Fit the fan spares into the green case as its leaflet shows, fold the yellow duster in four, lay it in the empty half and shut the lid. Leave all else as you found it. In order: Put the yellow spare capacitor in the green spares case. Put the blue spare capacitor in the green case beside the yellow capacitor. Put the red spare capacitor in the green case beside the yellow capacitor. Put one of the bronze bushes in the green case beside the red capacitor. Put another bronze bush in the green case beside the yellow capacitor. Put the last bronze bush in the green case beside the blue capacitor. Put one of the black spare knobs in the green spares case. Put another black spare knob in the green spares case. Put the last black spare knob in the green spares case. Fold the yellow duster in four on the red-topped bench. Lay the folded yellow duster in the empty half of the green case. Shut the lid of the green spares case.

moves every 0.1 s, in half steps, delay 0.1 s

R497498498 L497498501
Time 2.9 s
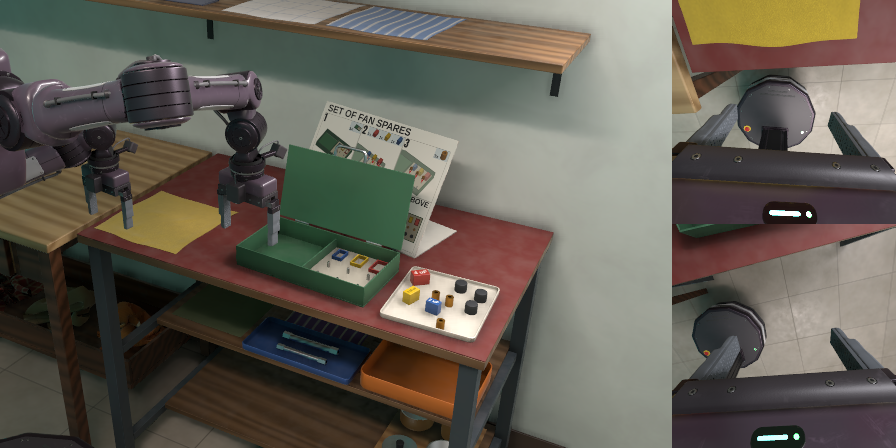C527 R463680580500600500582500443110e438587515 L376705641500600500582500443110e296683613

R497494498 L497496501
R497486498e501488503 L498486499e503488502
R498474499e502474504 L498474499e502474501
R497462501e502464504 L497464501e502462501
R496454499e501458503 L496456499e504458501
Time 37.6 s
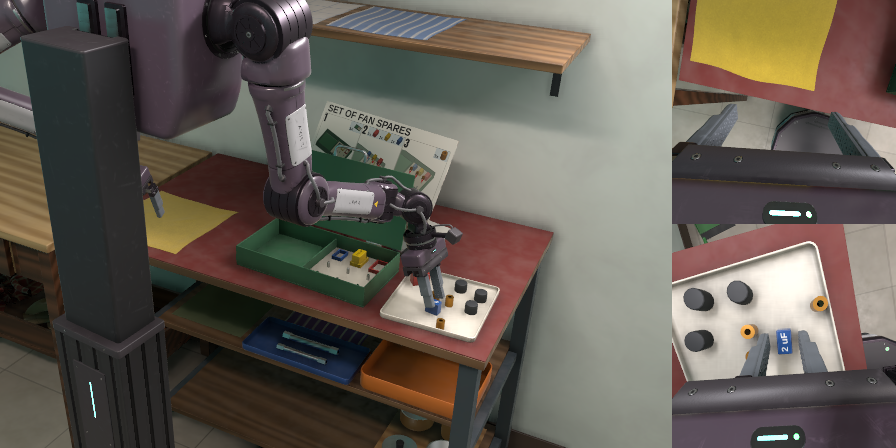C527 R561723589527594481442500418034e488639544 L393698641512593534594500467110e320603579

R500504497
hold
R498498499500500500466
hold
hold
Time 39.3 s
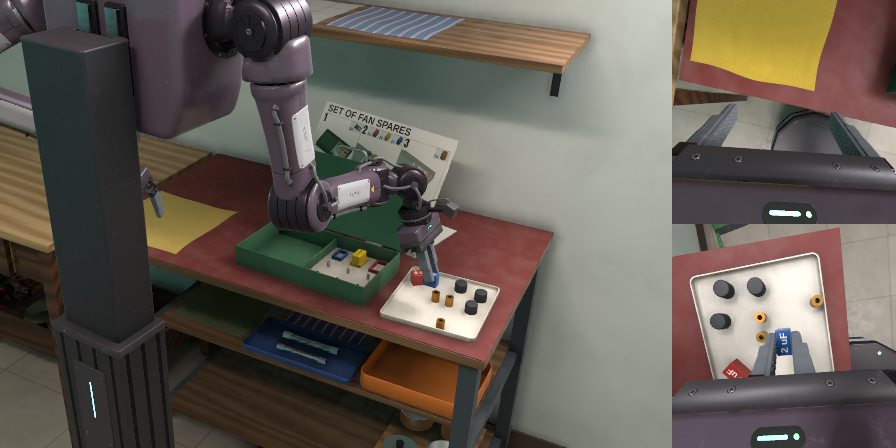C527 R555708594531594487459500409017e489639533 L393698640512593534594500467110e320603579

R439496564500440500500
R437498563501440498500
R439496564503440500500
R439496564502442501500
R437496563500442500500
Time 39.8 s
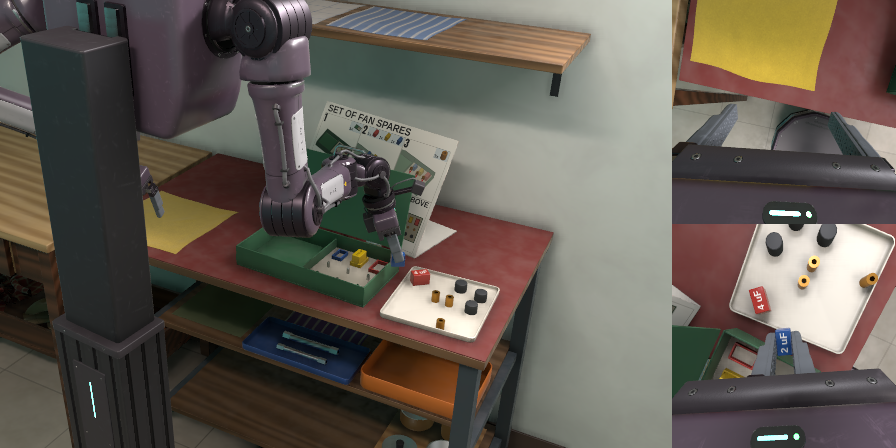C527 R539707612533594505515500401017e486640531 L393698641512593534594500467110e320603579

R438496566500440500500
R437496563502440501500
R436496562502442501500
R434496561502442501500
R438496559502444501500
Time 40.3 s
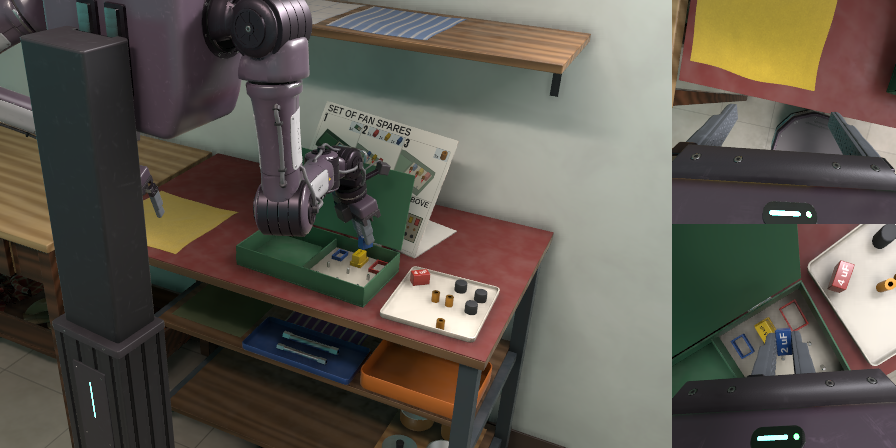C527 R521706630525594522565500424017e483640533 L393698641512593534594500467110e320603579

R445500553500448500500
R464514535500466500500
R484524515502484501500
R495516504502494501500
hold
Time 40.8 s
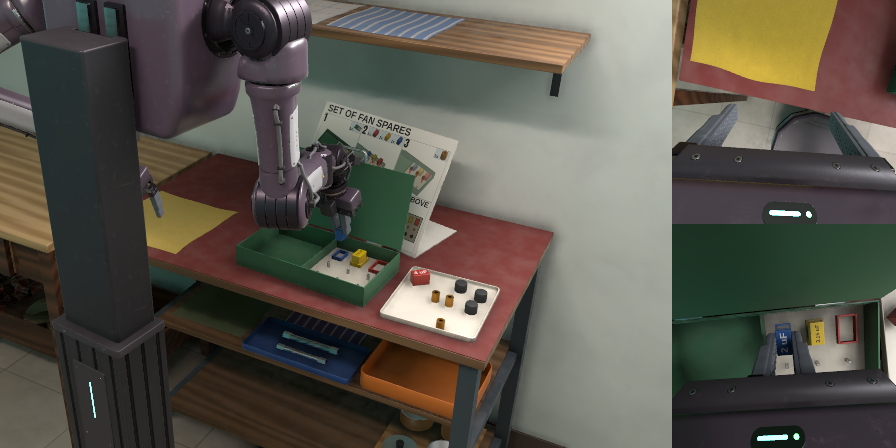C527 R511710641517594529587500450017e482640538 L393698641512593534594500467110e320603579

hold
R501500496
R501504498
R501518498
R502532497
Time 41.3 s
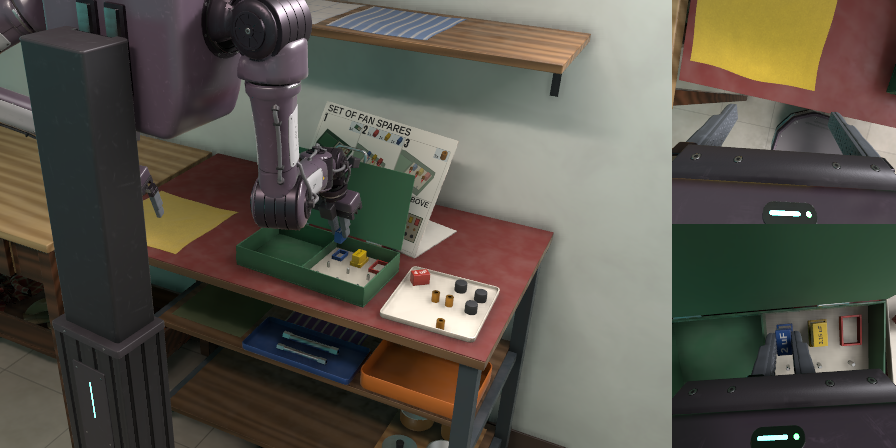C527 R511712641517594529587500450017e482640539 L393698641512593534594500467110e320603579

R501538496
R500532497
R500516497
hold
hold
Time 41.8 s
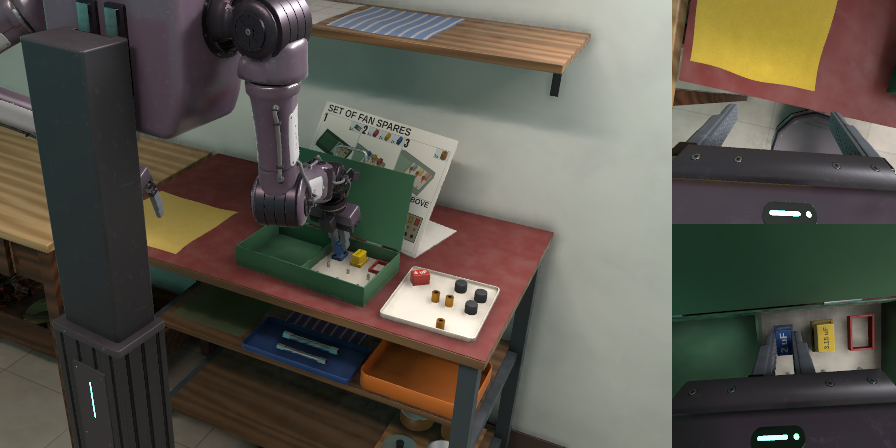C527 R511718640517594529587500450017e482640540 L393698641512593534594500467110e320603579

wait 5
R501500498
R501504498
R501508498
R500514497
R500514497
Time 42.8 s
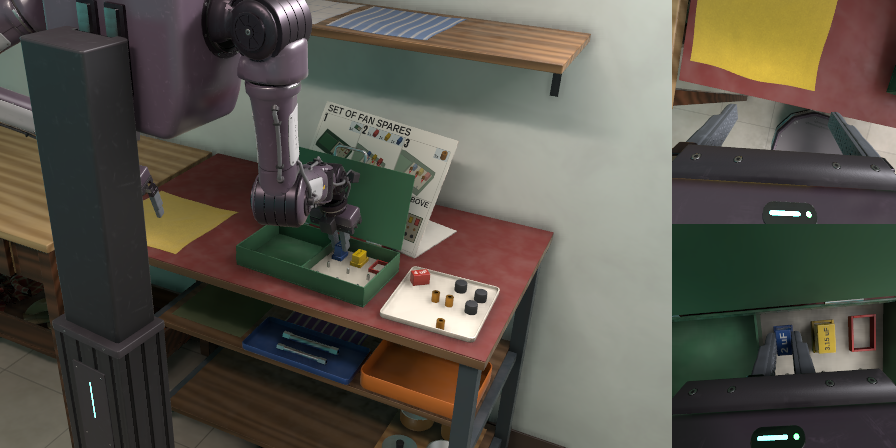C527 R511720640517594529587500450017e482640541 L393698641512593534594500467110e320603579

R501512498
hold
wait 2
R501500498
hold
hold
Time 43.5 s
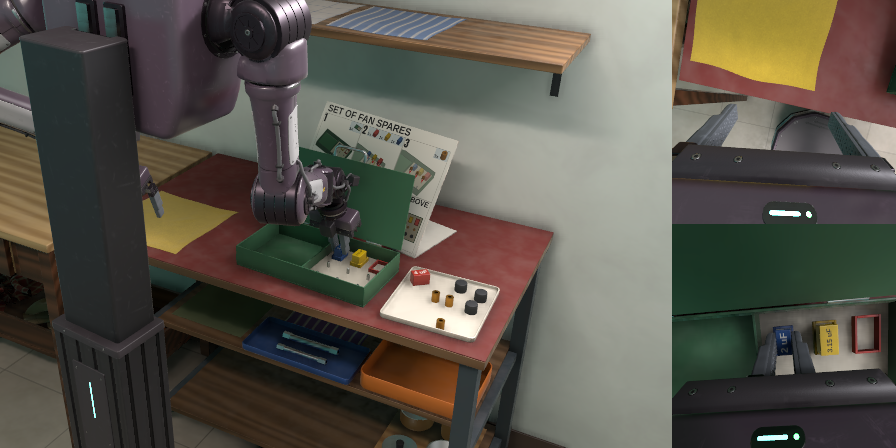C527 R511722641517594529587500450017e482640542 L393698641512593534594500467110e320603579

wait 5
R501498498500500500510
R501498498500500500506
hold
hold
hold
R500500497
hold
R501486496
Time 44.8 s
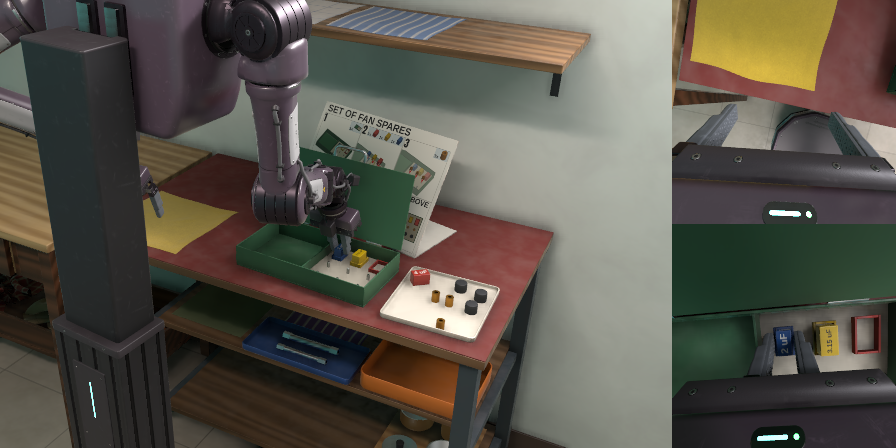C527 R511722641517594529587500450023e482640542 L393698641512593534594500467110e320603579

R501464496501500498523
R508446489501504498500
R524438478500512500500
R542456464499524502500
R555484454502532501500
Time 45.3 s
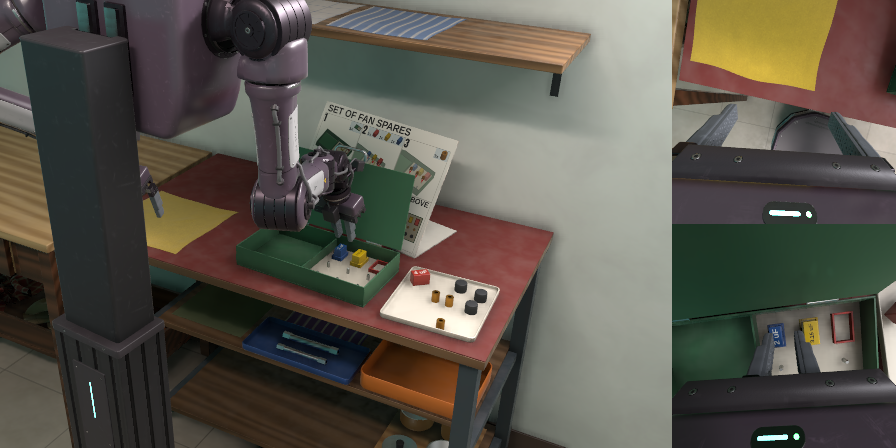C527 R516709636520594527581500442039e482640536 L393698641512593534594500467110e320603579

R564502448502536501500
R567506451500536500500
R568504453500536500500
R571504459500536500500
R574504465500536500500
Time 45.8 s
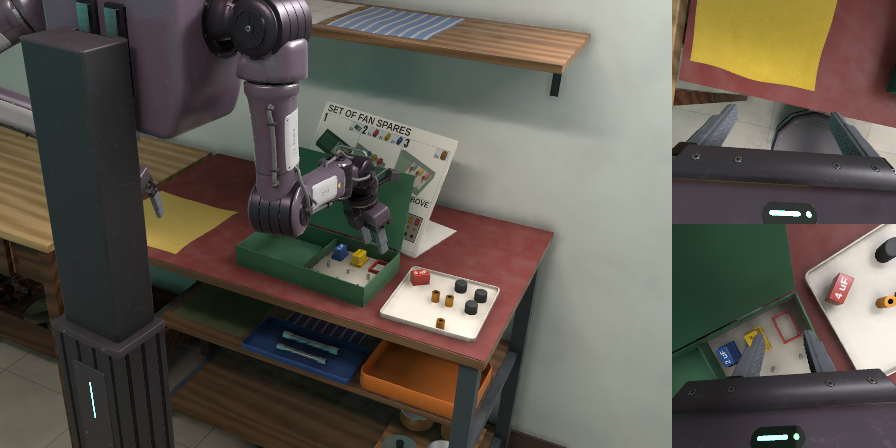C527 R534710624527594520557501418046e482640533 L393698641512593534594500467110e320603579

R576504472498536499500
R575506477498536499500
R573508483500534500500
R561508489500528500500
R543504492500520500500
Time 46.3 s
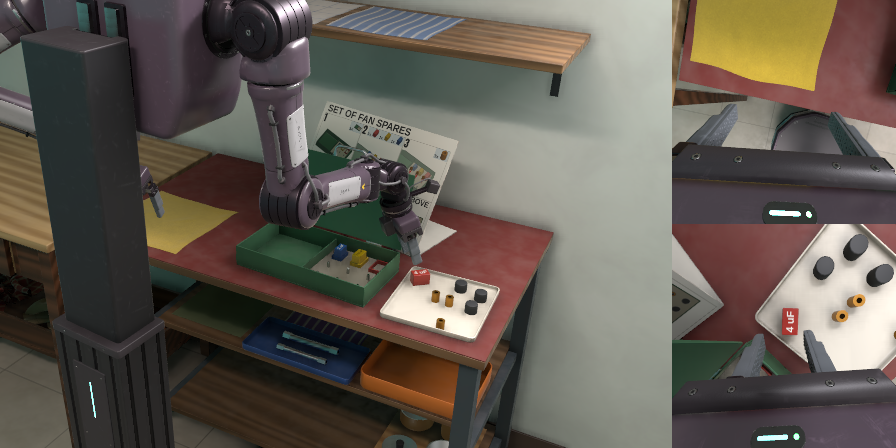C527 R554713619532594510528500404046e487640541 L393698641512593534594500467110e320603579

R525502494501512498500
R510500497501506498500
hold
R498498499
hold
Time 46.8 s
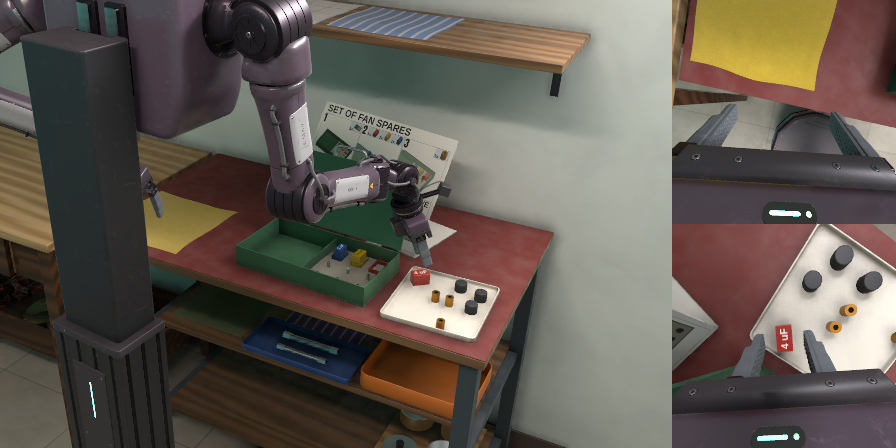C527 R557713618533594508522501403046e489639543 L393698640512593534594500467110e320603579

hold
R498514499
R497530500499500502500
R496540499
R498540499
R498534499
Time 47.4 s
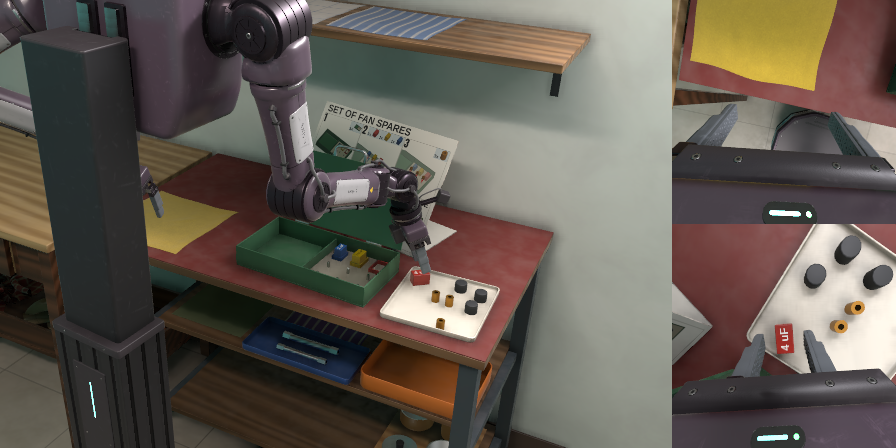C527 R557720618532594507522500403046e489639546 L393698641512593534594500467110e320603579

R500526497
R500512497
hold
hold
R500500497500500500460
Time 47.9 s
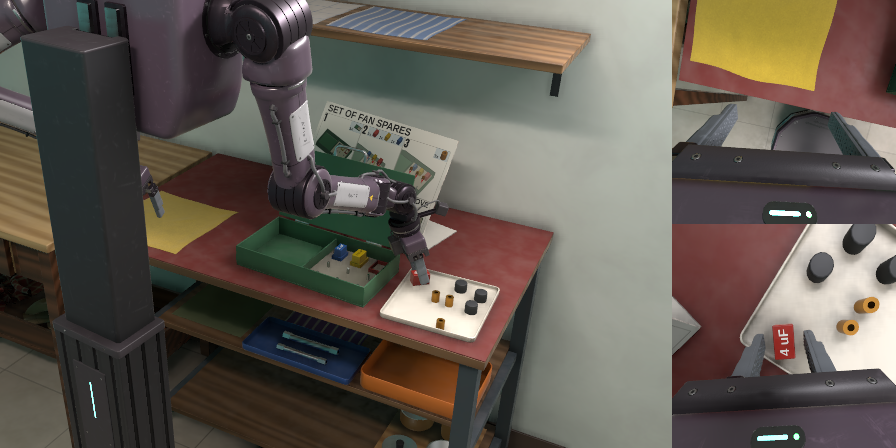C527 R557724618532594508522500403046e489638548 L393698641512593534594500467110e320603579

R501500498500500500460
R500500500500500500460
hold
R500498497500500500465
hold
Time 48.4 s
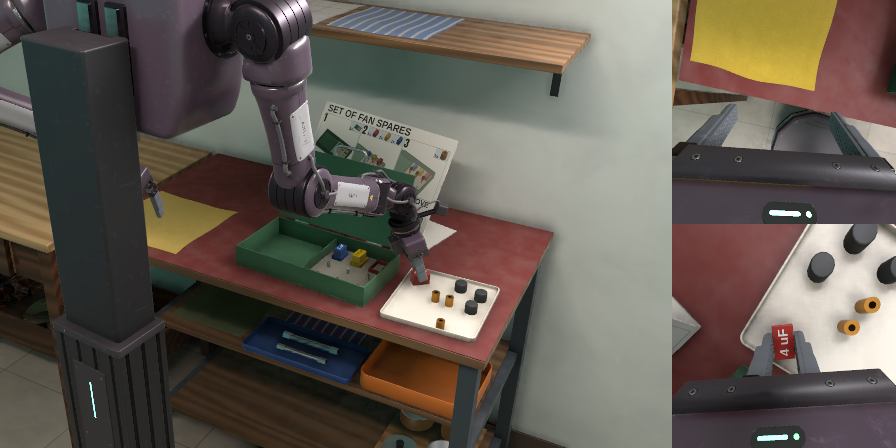C527 R557725618532594507522500403023e489638548 L393698641512593534594500467110e320603579

hold
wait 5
R500476497
R500450497
R499426494500498500500
R494418488500494500500
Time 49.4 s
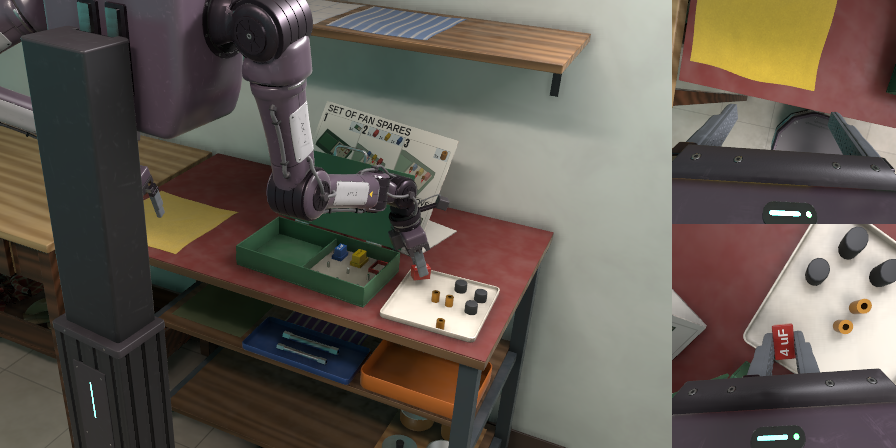C527 R557717618532594508523500403023e489639544 L393698641512593534594500467110e320603579

R479442484501482498500
R463478482501470498500
R452496491500466500500
R448500503500466500500
R444500511500466500500
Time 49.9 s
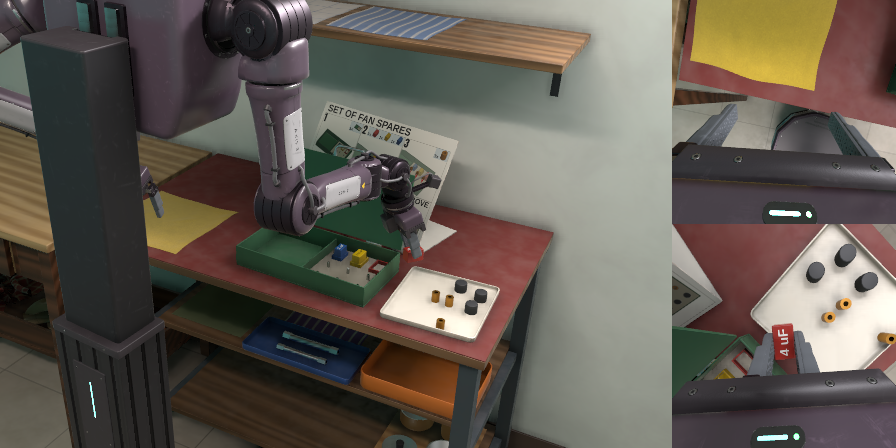C527 R548707616530594515544500410023e483640532 L393698640512593534594500467110e320603579

R444500511500466500500
R444500511500464500500
R447498510502464501500
R459496514502466501500
R475496524500466500500
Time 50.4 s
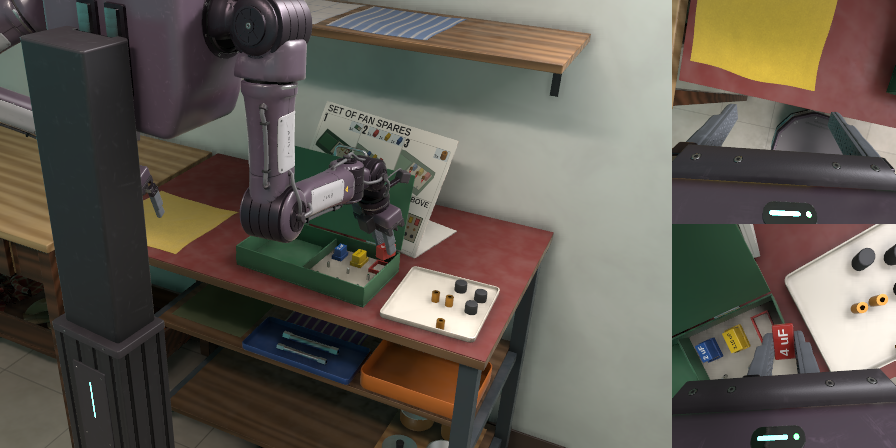C527 R533707619524594524571500430023e478640527 L393698641512593534594500467110e320603579

R496494532500468500500
R511494536500470500500
R512508527500480500500
R509522512500490500500
R502516501
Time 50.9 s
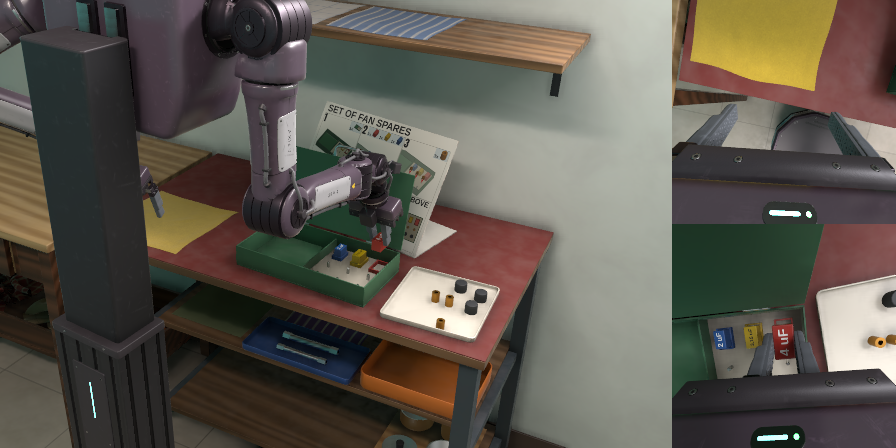C527 R533709627517594529586500449023e481640534 L393698641512593534594500467110e320603579

hold
hold
hold
R501518498
R500536497
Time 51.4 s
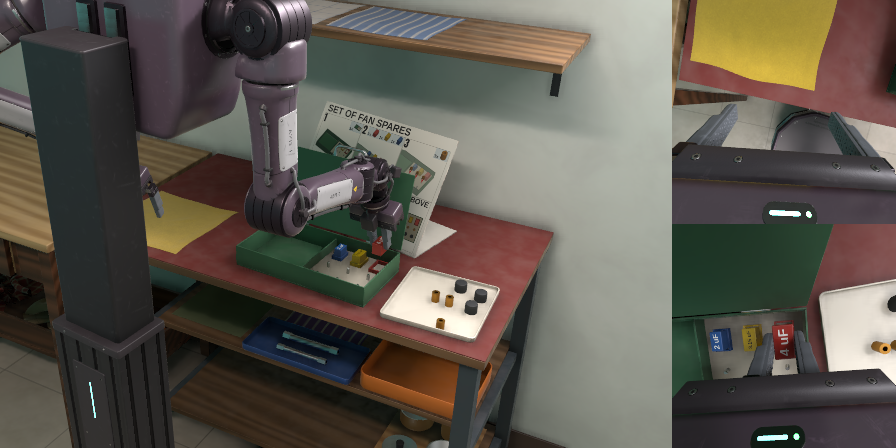C527 R533710627517594529587500450023e481640534 L393698640512593534594500467110e320603579

R500540497
R500532497
R500516497
hold
hold
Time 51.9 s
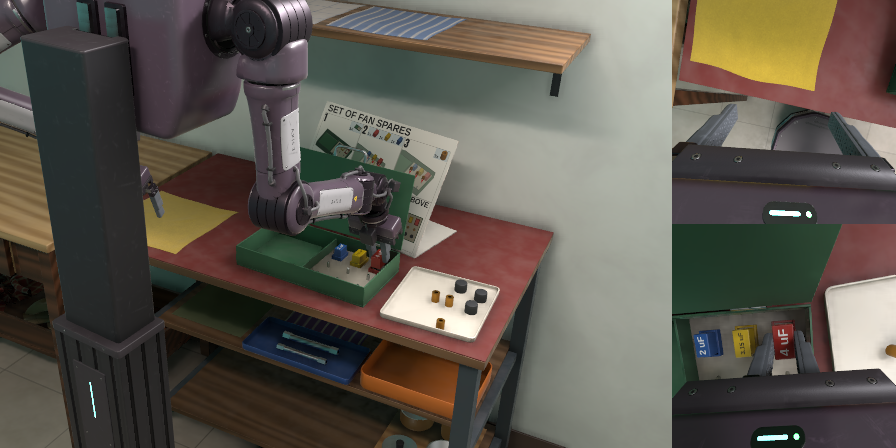C527 R533718627517594529587500450023e482640535 L393698641512593534594500467110e320603579

R500500497
R500504497
R500510497
R500514497
R500516497
R500512497
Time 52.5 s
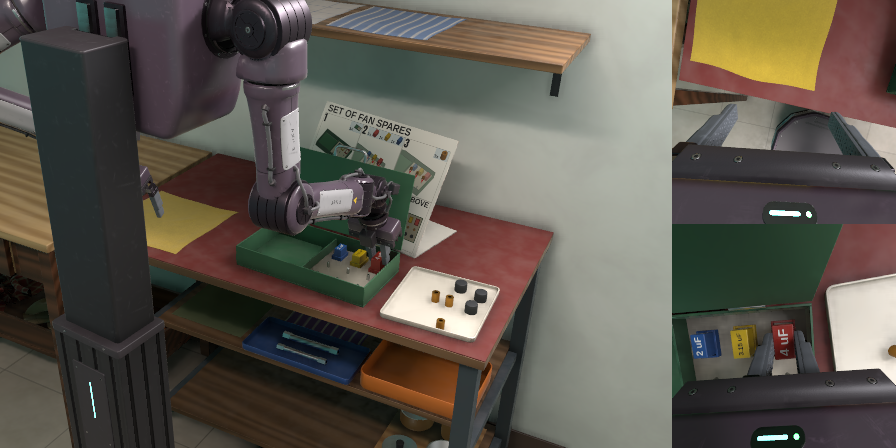C527 R533721627517594529587500450023e482640536 L393698641512593534594500467110e320603579

R500506497
hold
hold
hold
R501500498
hold
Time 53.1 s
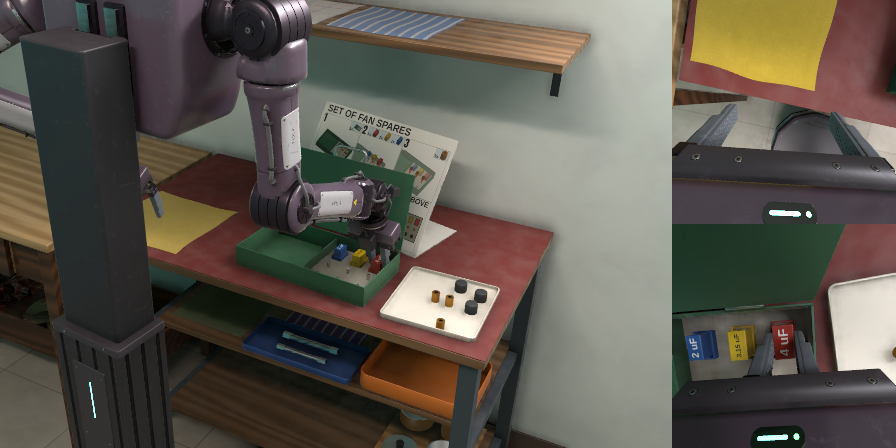C527 R533722627517594529587500450023e483640536 L393698641512593534594500467110e320603579

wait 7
R500498497500500500510
R500498497500500500506
hold
hold
hold
R501500498
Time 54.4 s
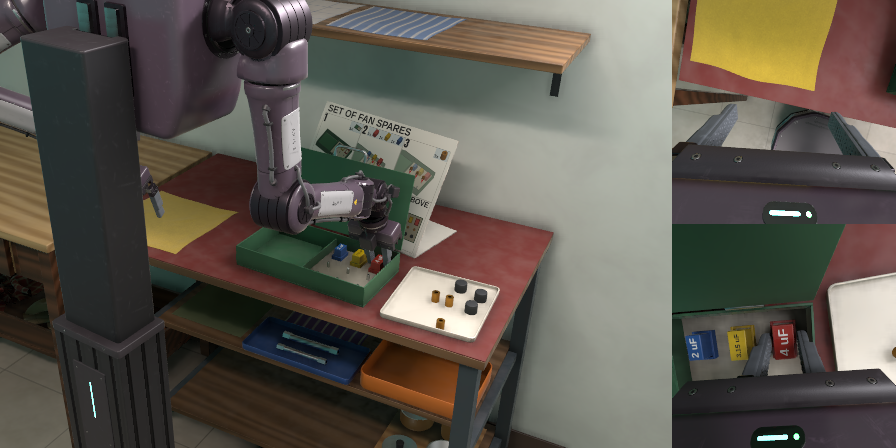C527 R533722627517594529587500450029e483640536 L393698641512593534594500467110e320603579

R501488498
R500466497
R503448492502504501511
R514438485499512502500
R525452476498520503500
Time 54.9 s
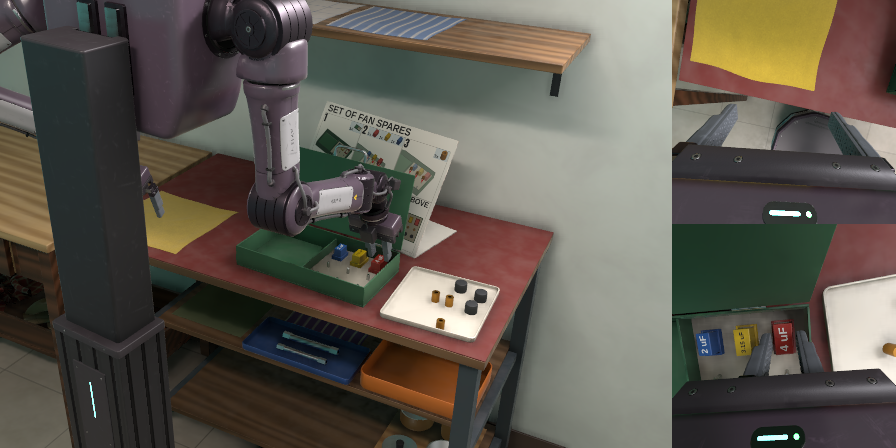C527 R534714626517594529585500448029e481640534 L393698641512593534594500467110e320603579

R537480468496528502500
R542500464495534504500
R546506462496536505500
R546506462496534505500
R544506461496534505500
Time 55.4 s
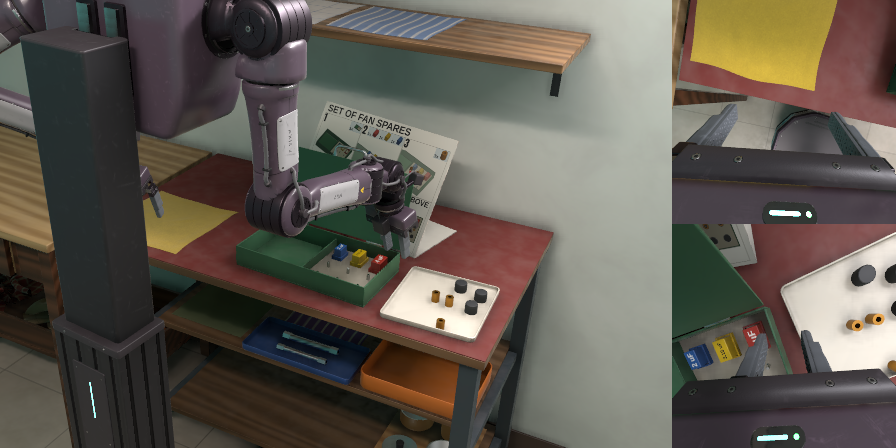C527 R545710617521596520567501426040e482640535 L393698641512593534594500467110e320603579

R542506461496534505500
R542506461498536503500
R543506462498536503500
R543504462496534505500
R543504462498534506500
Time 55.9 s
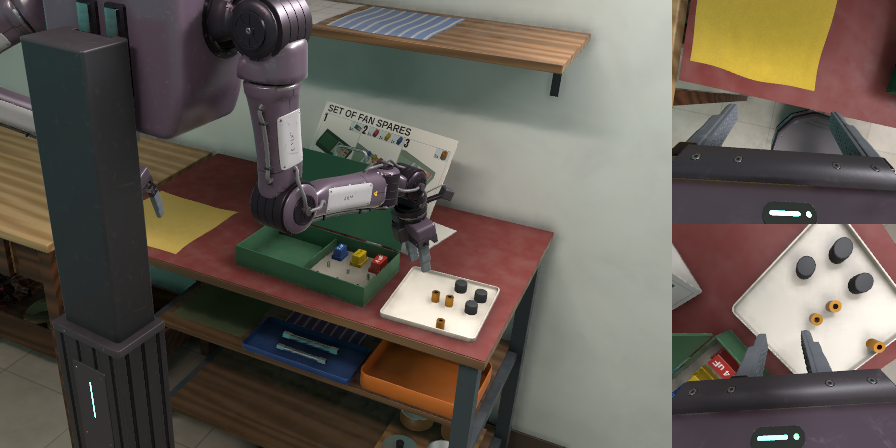C527 R556712607521597510539501408040e485640538 L393698640512593534594500467110e320603579

R543506462498534506500
R540504463498534506500
R539504464499534504500
R533504470499528504500
R524502478500520503500
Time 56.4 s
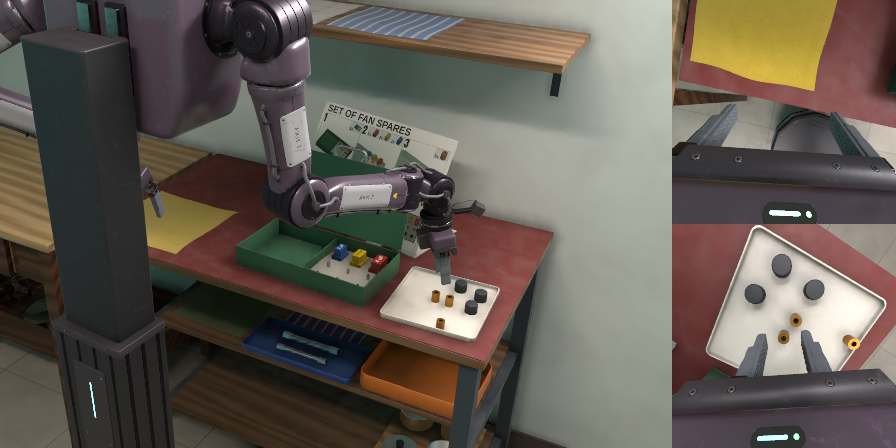C527 R568714598518598502507501400040e489639543 L393698641512593534594500467110e320603579

R514500485500512500500
R505500494
R501498498500500500500
hold
hold
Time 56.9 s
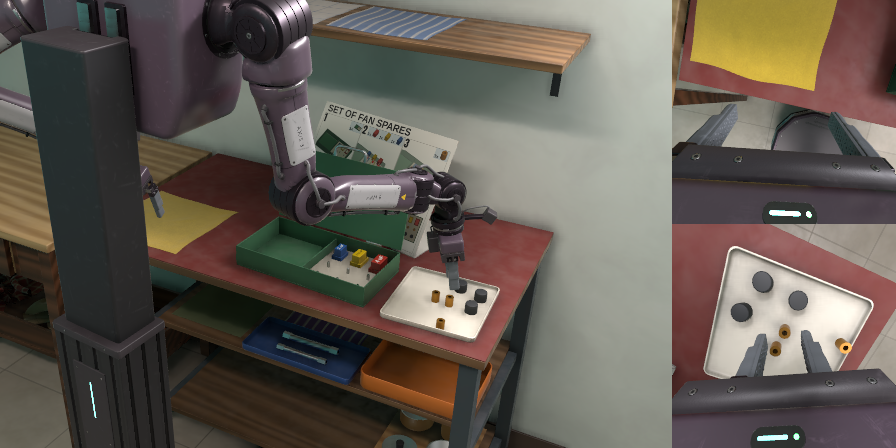C527 R571714596517599501500501400040e490639544 L393698640512593534594500467110e320603579

hold
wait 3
R498514499
R498530499
R498538499499502502500
R498540499
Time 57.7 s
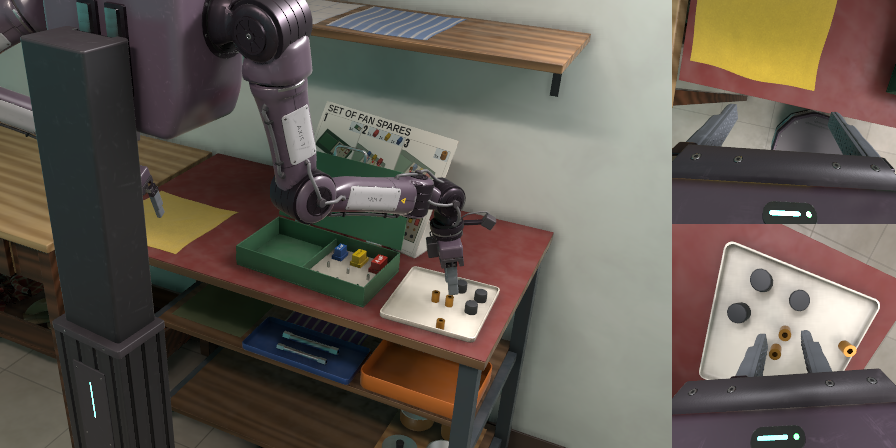C527 R570720596516599500500500400040e492638546 L393698640512593534594500467110e320603579

R498534499
R498526499
R500512497
R500502497
hold
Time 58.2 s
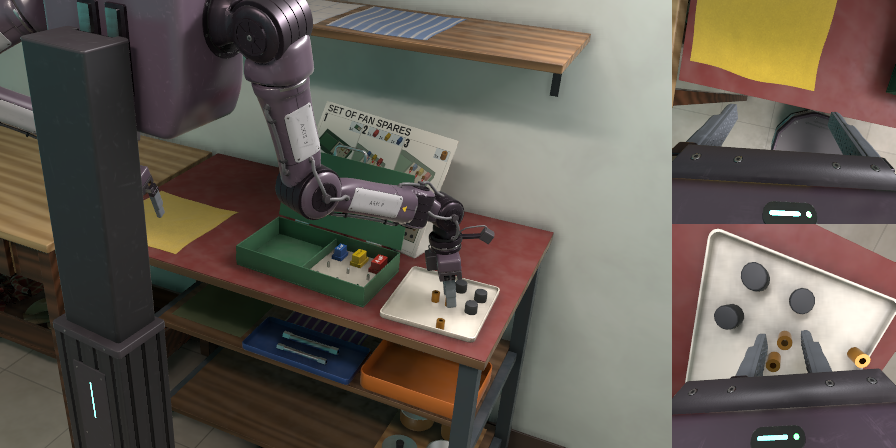C527 R570726596516599500499500400040e493638547 L393698640512593534594500467110e320603579

R498500499500500500460
hold
hold
hold
hold
hold
